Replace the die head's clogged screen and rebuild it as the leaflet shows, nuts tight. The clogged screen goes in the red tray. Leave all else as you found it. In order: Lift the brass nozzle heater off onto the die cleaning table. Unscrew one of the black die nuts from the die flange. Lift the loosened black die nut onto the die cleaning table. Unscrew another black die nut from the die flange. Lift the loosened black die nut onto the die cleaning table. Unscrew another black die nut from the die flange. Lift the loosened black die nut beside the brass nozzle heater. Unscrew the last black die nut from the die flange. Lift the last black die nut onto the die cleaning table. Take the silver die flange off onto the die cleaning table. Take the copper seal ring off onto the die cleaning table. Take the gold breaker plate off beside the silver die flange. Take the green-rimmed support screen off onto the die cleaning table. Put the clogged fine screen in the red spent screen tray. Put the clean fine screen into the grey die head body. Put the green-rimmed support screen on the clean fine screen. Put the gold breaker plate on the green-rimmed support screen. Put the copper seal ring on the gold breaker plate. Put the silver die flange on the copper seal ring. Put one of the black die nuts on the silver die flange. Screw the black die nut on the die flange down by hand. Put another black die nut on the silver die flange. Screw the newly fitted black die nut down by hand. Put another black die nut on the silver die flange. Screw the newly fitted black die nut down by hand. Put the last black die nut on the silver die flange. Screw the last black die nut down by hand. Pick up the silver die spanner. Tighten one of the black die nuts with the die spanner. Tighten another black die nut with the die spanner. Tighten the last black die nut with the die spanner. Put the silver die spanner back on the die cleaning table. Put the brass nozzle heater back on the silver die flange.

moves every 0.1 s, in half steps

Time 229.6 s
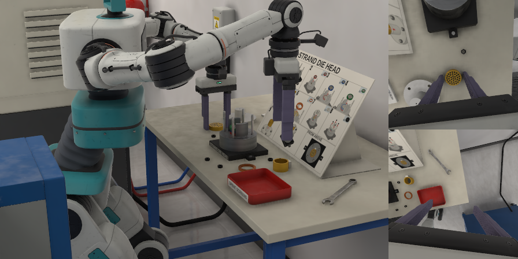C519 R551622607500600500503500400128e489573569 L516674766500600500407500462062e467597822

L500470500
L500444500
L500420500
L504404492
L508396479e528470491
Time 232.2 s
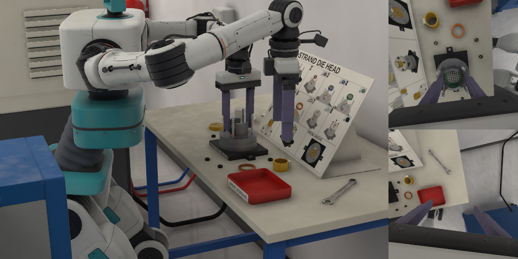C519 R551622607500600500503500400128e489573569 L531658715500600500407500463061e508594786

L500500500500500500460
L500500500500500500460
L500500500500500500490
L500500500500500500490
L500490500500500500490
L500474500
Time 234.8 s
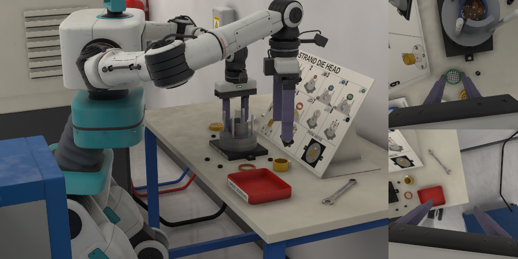C519 R551622607500600500503500400128e489573569 L531675753500600500407500463048e485600812

hold
hold
L500498500500500500513
hold
hold
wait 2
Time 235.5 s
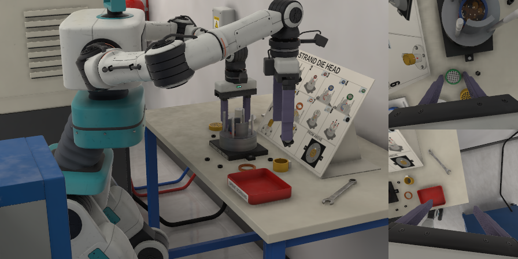C519 R551622607500600500503500400128e489573569 L531674753500600500407500463061e485600812

hold
L500490500
L500472500
L500444500
L499418498
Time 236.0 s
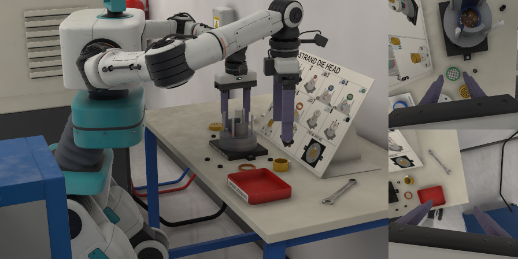C519 R551622607500600500503500400128e489573569 L531665753500600500407500463061e485598812

L499402492
L500394481
Re500500500 L501402458e535456474
L500422429
L500448405
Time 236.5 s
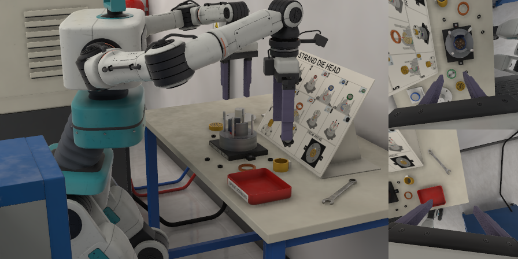C519 R551622607500600500503500400128e489573569 L531640740500600500407500463061e493587806

L502476390
L500498392
L500508405
L500524430
L500548462e515516474
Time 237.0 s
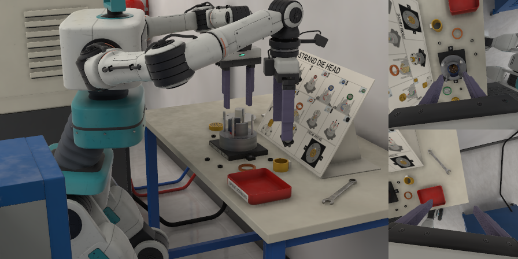C519 R551622607500600500503500400128e489573569 L531642716500600501407500463061e508586787

L500566487
L501570497
L500562500
L500548500
L500530500
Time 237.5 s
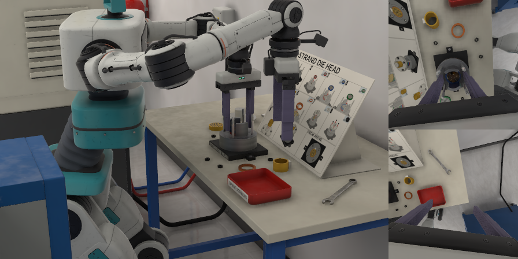C519 R551622607500600500503500400128e489573569 L531659715499600500407500463061e508594786

hold
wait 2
L500500500500500500460
L500500500500500500460
L500500500500500500460
hold
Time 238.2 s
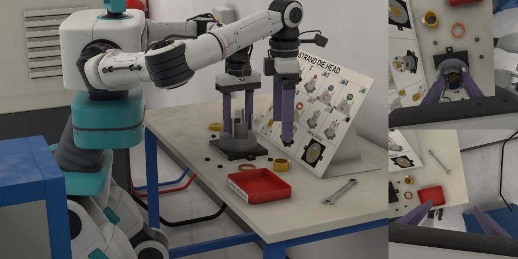C519 R551622607500600500503500400128e489573569 L531659715500600500407500463049e508595786

L500500500500500500460
L500500500500500500490
L500492500500500500490
L500476500500500500490
L500464500
L500460500
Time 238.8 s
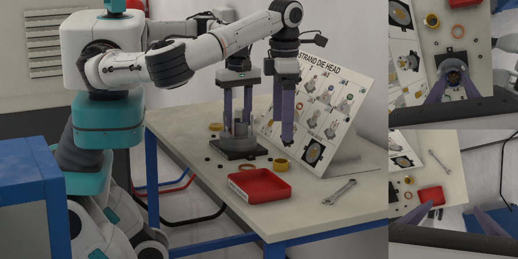C519 R551622607500600500503500400128e489573569 L531655715500600500407500463048e508593786

L500460500
L500458500
L500460500
L500464500e500474500
L500464500
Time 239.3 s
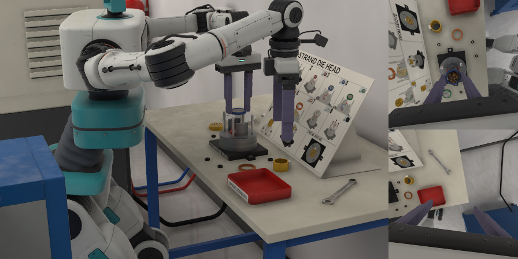C519 R551622607500600500503500400128e489573569 L531644715500600500407500463048e508587786

L500464500
L500474500
L500488500
hold
hold
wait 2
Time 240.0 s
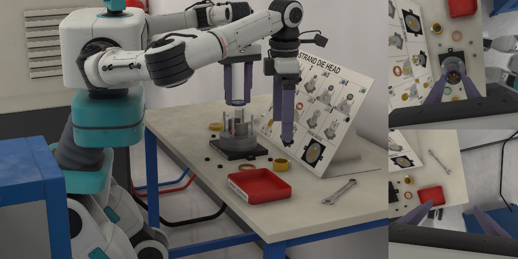C519 R551622607500600500503500400128e489573569 L531638715500600500407500463048e508584785

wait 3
B499500496
B498500484
L500500500 B496500467
R499500496 L501500497 B495500451
B494500441
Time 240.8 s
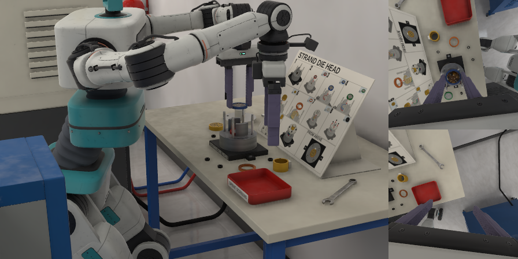C519 R542622596500600500494500400128e476573564 L532638706500600500404500471048e515584778

R497500499 B494501436
L500500500 B494501436
B494500442
B495500453
B497500467
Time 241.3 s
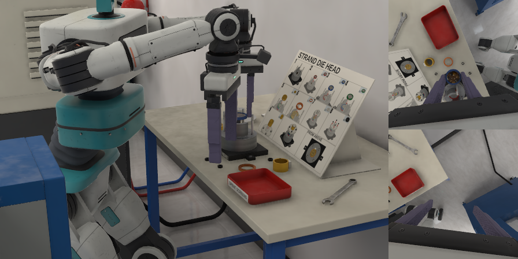C519 R514622573500600500472500404128e443573556 L529638682500600501400500494048e530584756

R503500501 B499500483
R505500503 L501500504
hold
hold
hold
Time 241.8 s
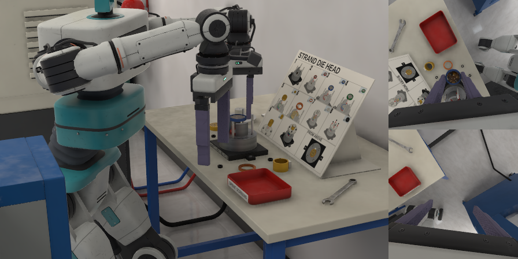C519 R511622571500600500469500405128e439573556 L529638679500600500400500496048e531584753

L501488496
L503476489
L508484468
R500500500 L517498444
L524508418
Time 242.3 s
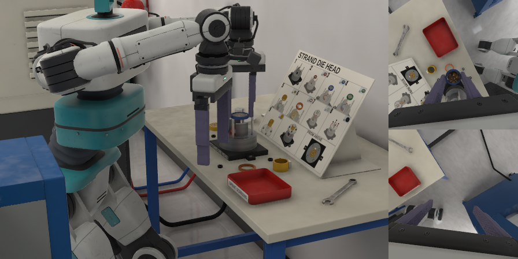C519 R511622571500600500469500405128e439573556 L531635672499600501400499497048e532582746

L527510403
L527518396
L527530398
L525552410
L522572425e479526435
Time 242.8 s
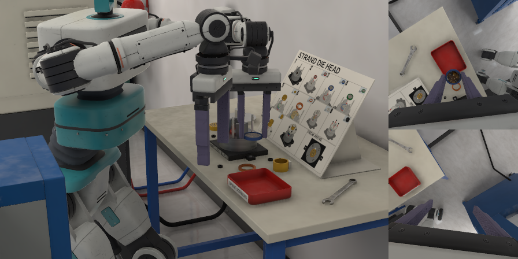C519 R511622571500600500469500405128e439573556 L538643646499600501400499497048e528585719

L515588451
L510590472
L504574488
L501550497
L500524500
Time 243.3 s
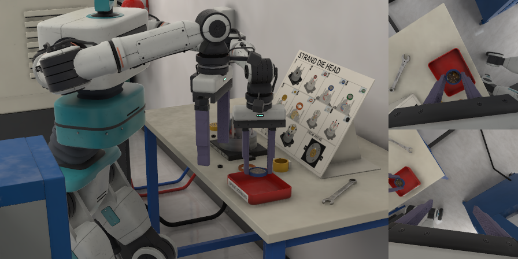C519 R511622571500600500469500405128e439572556 L540663638500600500400500497048e525594711

L500508500
hold
hold
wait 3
L503498501
hold
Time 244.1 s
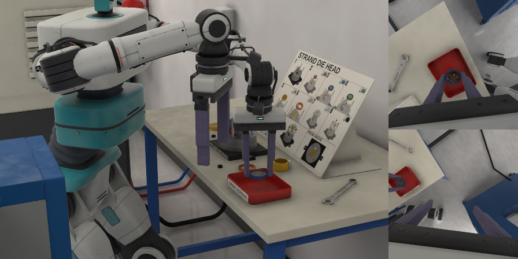C519 R511622571500600500469500405128e439572556 L540664638500600500400500497048e525595712

hold
hold
L500524500
L500544500
L500548500
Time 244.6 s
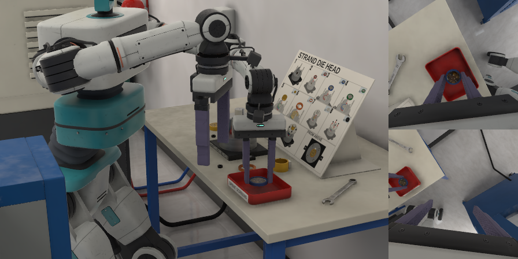C519 R511622571500600500469500405128e439572556 L541670638500600500400500496048e524597711

L499538498
L499520498
L500506500
hold
hold
L500500500500500500513
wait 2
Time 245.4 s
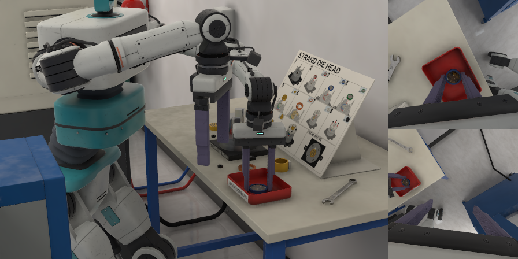C519 R511622571500600500469500405128e439572556 L540674638500600500400500497048e524600711

hold
hold
hold
L500490500
L500472500e505478503
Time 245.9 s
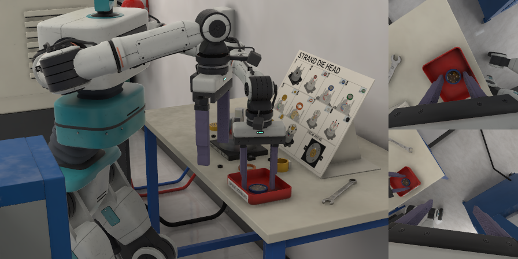C519 R511622571500600500469500405128e439572556 L540672638500600500400500497061e524600711

L500460500
L500458500
L500450500
L500434500
L500416500
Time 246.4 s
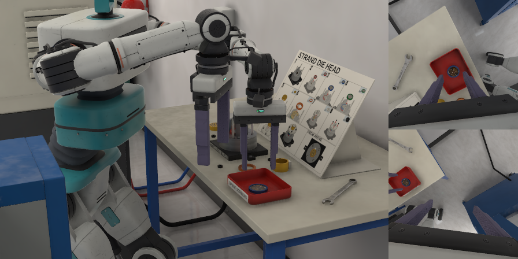C519 R511622571500600500469500405128e439573556 L541657638500600500400500497061e525592712

L500404500
L498412501
L498436501e496462495
L500464500e496474501
L502486499
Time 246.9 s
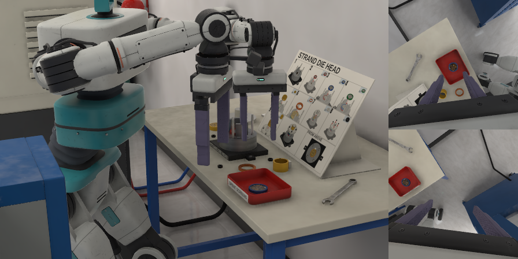C519 R511622571500600500469500405128e439572556 L540639638500600500400500497061e525582711

L500498500
hold
hold
B496500505
B486500518
B476499530
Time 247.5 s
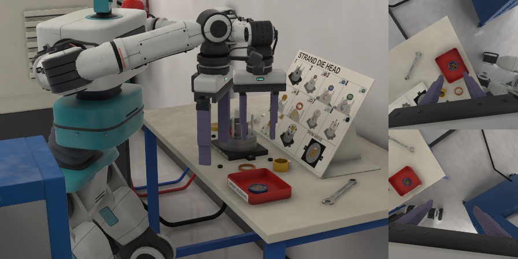C519 R512622573500600500471500404128e440573557 L539639642500600500400500494061e522581714

R499496504 B474499532
B482500522
R501502497
R501504496
hold
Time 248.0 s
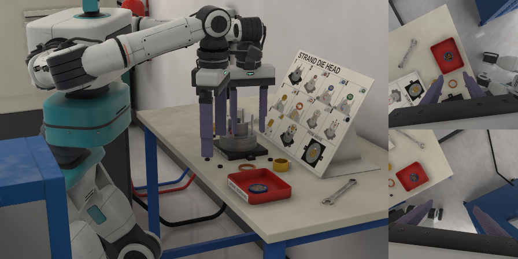C519 R511622582500600500477500403128e441573561 L535639652500600500401500488061e512581723

hold
hold
hold
L500480500
L499460504
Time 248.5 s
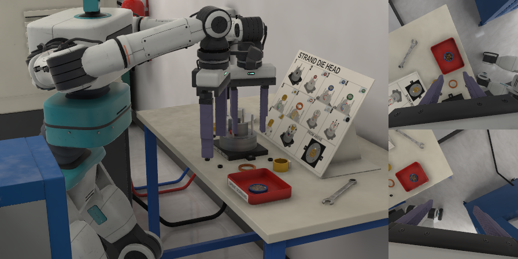C519 R511622582500600500477500403128e441573561 L535637652500600500401500488061e513581722

L494462527
L490480554
L486496585
L481508609e520508618
L479512621
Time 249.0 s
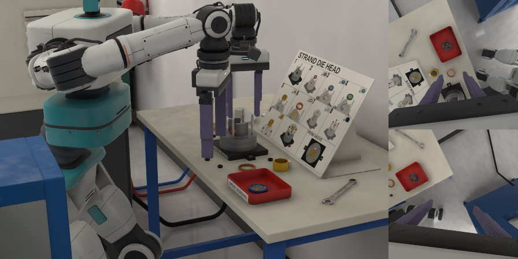C519 R511622582500600500477500403128e441573561 L532633669501600500401501488061e517580742

L478514623
L478514623
L478512623501502502500
L478514625
L480514625e455508614
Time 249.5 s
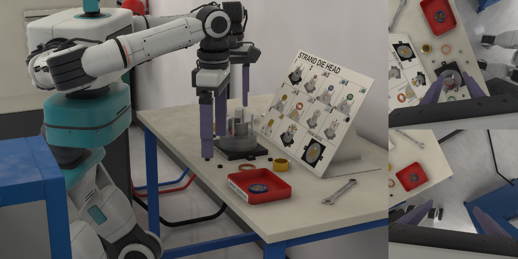C519 R511622582500600500477500403128e441573561 L526636703501600499401501489061e512585776

L486512625
L495512624
L513510622
L535506619
L554504613503502501500
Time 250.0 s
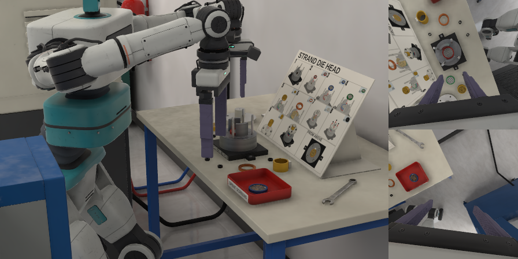C519 R511622582500600500477500403128e441573561 L528639737501600499401500489061e495588804

L566502605
L575500600e477496518
L577500599e487494511
L579500598e495496504
L579502600
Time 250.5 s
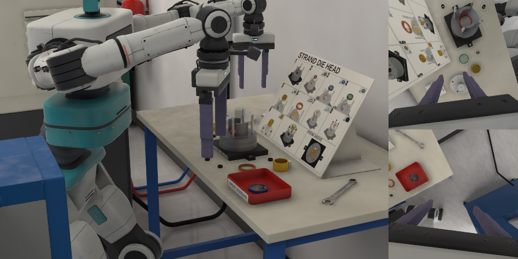C519 R511622582500600500477500403128e441573561 L548639765499600499401499490061e489587809

L579504598
L576512597
L571538588
L563566576501502497500
L544592551
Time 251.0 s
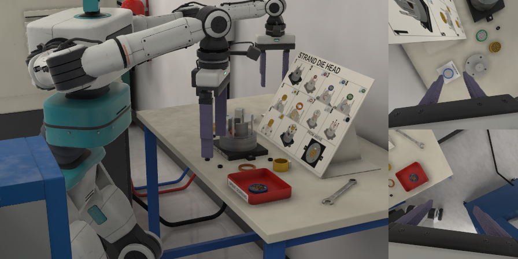C519 R511622582500600500477500403128e441573561 L567647791499600499400499490061e494589804

L526604527
L512586511e504524494
L505560503e501514497
L502530499e500508500
L501512497e501500502
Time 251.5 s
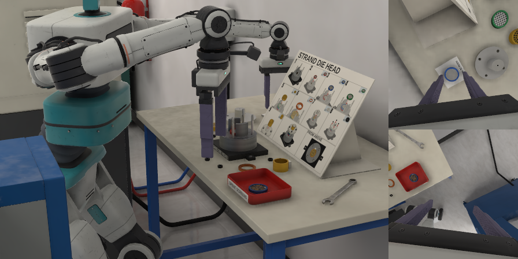C519 R511622582500600500477500403128e441572561 L570667795500600499400500491061e496595802

Le501496502
L500498500
hold
hold
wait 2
L501500497
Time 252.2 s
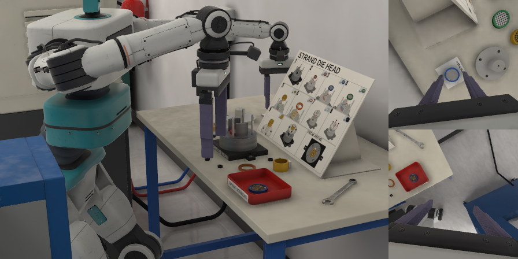C519 R511622582500600500477500403128e441573561 L570667794500600500400500491061e495595803

hold
hold
hold
L504510499
L506518498
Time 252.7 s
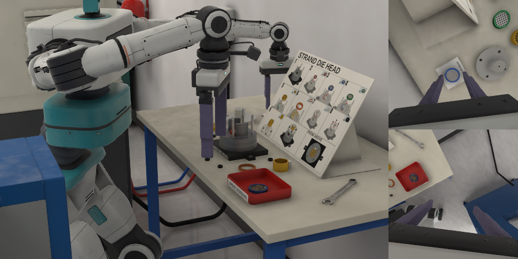C519 R511622582500600500477500403128e441573561 L571667794500600500400500491061e496595802

L504520499
L502516499
L502510499
hold
hold
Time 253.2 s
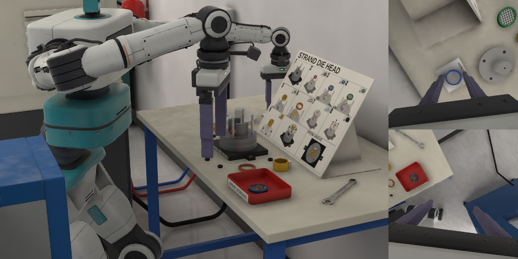C519 R511622582500600500477500403128e441573561 L571671794500600500400500491061e497596801

hold
L500500500502500499460
L500500500502500499460
L500500500500500500460
hold
L500500500500500500460
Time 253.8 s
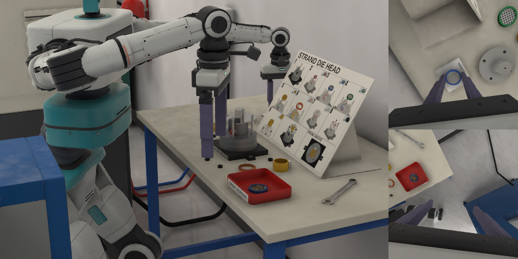C519 R511622582500600500477500403128e441573561 L571671794500600500400500491049e497596801

L500500500500500500490
L500488500500500500490
L500468500500500500490
L499442498500498500500
L499414496501494502500
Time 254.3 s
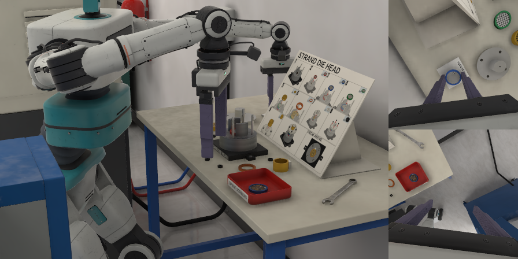C519 R511622582500600500477500403128e441573561 L571664794501600500400501490048e496594802

L491400484501492502500
L481398462500490500500
L467414439500490500500
L455440416499490503500
L450468401499490503500
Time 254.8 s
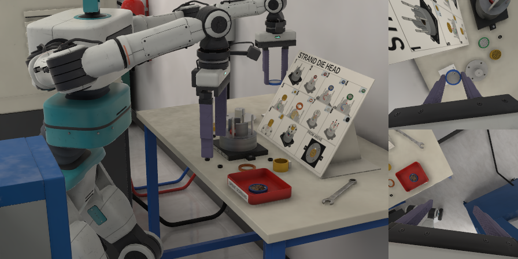C519 R511622582500600500477500403128e441573561 L564640781501600501402501481048e494588804

L448490395499490503500e498496501
L445500392499492503500e506496494
L445502390499492503500e513500487
L445502390497492503500e517500482
L445502390497492503500
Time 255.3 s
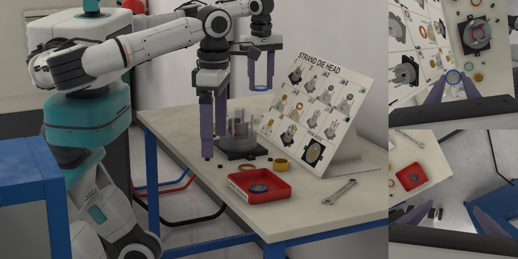C519 R511622582500600500477500403128e441573561 L550638752501600501404501473048e496587802

L445502390499492503500
L444502388498492501500
L446504394498492501500
L448504401499492503500
L459516421499494503500
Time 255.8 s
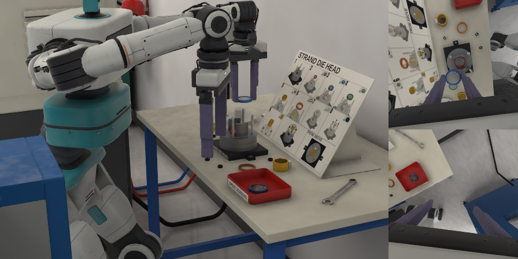C519 R511622582500600500477500403128e441573561 L535639722500600501406500465048e506587789

L475538449498494501500e515510476
L487552475
L495550491
L499538498
hold
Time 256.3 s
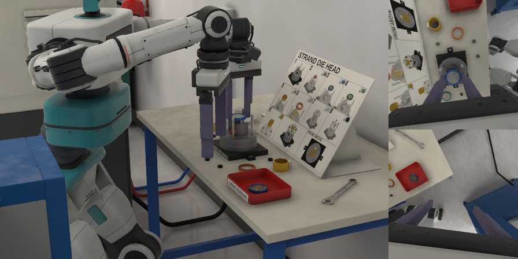C519 R511622582500600500477500403128e441573561 L531650715500600500407500463048e508592786

hold
hold
hold
L500504500
L502508499
L502512499
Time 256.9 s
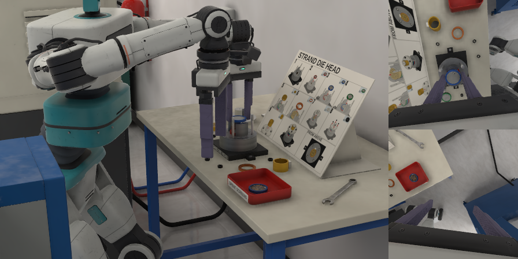C519 R511622582500600500477500403128e441573561 L531651715500600500407500463048e508592786

L500514500
L500510500
hold
hold
hold
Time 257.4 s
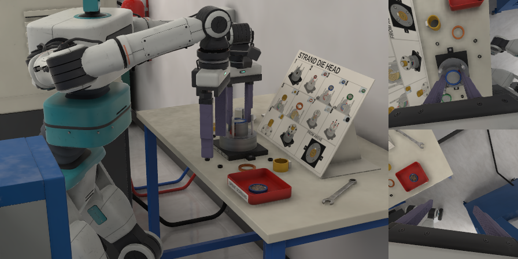C519 R511622582500600500477500403128e441573561 L532653715500600500407500463048e508593786

L499514498
L499530498
L500532500
L500524500
L500512500
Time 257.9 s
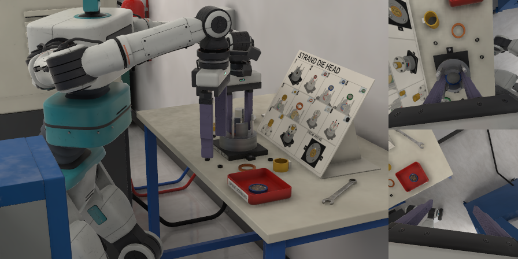C519 R511622582500600500477500403128e441573561 L531659715500600500407500463049e508596786

hold
hold
L500502500500500500513
hold
hold
hold
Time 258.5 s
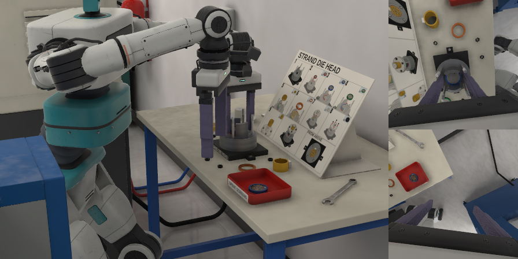C519 R511622582500600500477500403128e441573561 L531660715500600500407500463061e508596786

hold
hold
L500490500
L500470500
L500454500
L500448500
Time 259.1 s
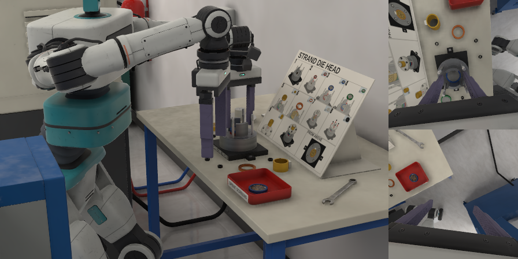C519 R511622582500600500477500403128e441573561 L531654715500600500407500463061e508594786

L500448500
L500452500e503474497
L501456510e499476504
L500458525e490480516
L499468553
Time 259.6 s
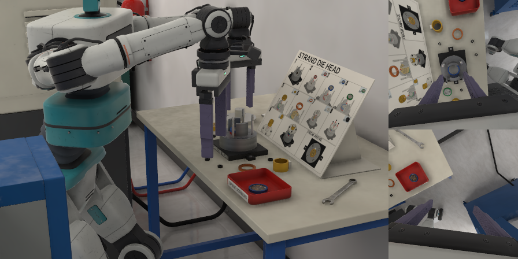C519 R511622582500600500477500403128e441573561 L531641718500600500407500463061e507587787

L499486587
L500506608
L500522614
L498544602
L497574581
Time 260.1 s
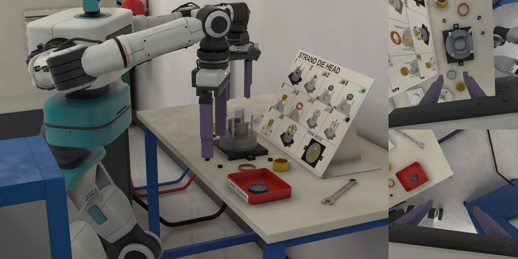C519 R511622582500600500477500403128e441573561 L531644745500600499407500463061e491590807

L499594555
L501604529
L501594510e493514504
L499570503
L500538500
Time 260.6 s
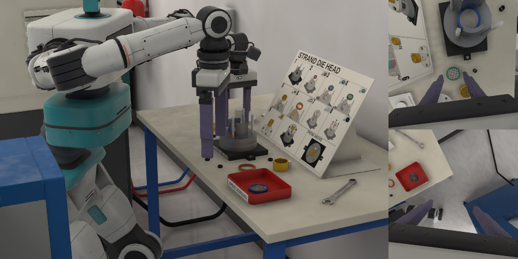C519 R511622582500600500477500403128e441573561 L531669753499600500407500463061e485595811

L500516500
hold
hold
L500508500
L500518500
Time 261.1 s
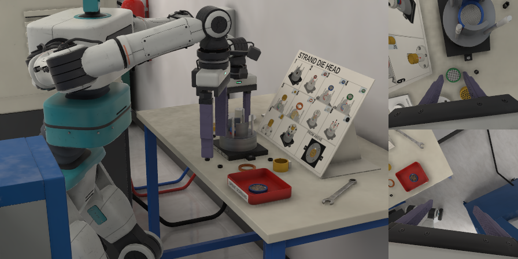C519 R511622582500600500477500403128e441573561 L531671753500600500407500463061e485595811

L500520500
L500516500
L500510500
hold
L500500500
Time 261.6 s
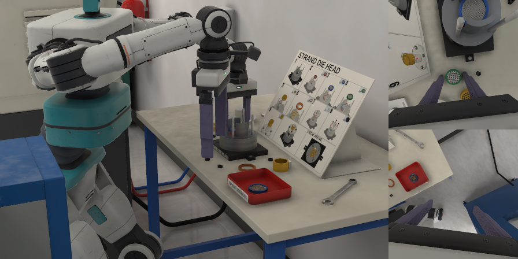C519 R511622582500600500477500403128e441573561 L531675753500600500407500463061e485597811

hold
L500498500500498500460
L500500500500498500460
L500500500500500500460
hold
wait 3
